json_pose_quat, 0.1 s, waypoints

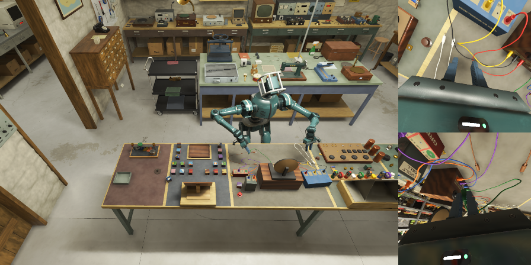R 429 -316 971, 55 43 -72, -83 40 -40, 11. L 555 225 983, 31 3 -95, 11 -99 0, 31. Base. Camera 1552 -1057 2500, -69 16 -71, 25 97 -2
{"right": {"position": [0.429, -0.316, 0.971], "rotation": [0.374, -0.549, 0.747, 0.010], "gripper": 0.011}, "left": {"position": [0.555, 0.225, 0.983], "rotation": [0.007, -0.986, -0.053, -0.157], "gripper": 0.031}, "base": [0.000, 0.000, 0.000]}

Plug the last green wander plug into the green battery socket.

{"right": {"position": [0.496, -0.374, 0.951], "rotation": [0.432, -0.317, 0.842, 0.070], "gripper": 0.000}, "left": {"position": [0.555, 0.224, 0.982], "rotation": [0.007, -0.986, -0.047, -0.158]}}
